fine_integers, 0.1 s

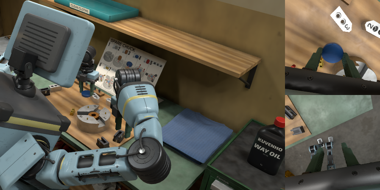R 390 -224 231, 0 -1 -100, 0 -100 1, 45. L 530 267 102, 0 1 -100, 49 -87 0, 49. Base. Camera -166 -898 893, 59 63 -50, 77 -63 11
38997,-22428,23116,31359,21,-25,4488,52967,26688,10200,-30334,-7998,-79,4927,0,0,0

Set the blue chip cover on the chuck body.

38990,-22450,23141,31367,19,-13,4488,51165,20868,10894,-30366,-8002,-17,3937,-2,-2,0
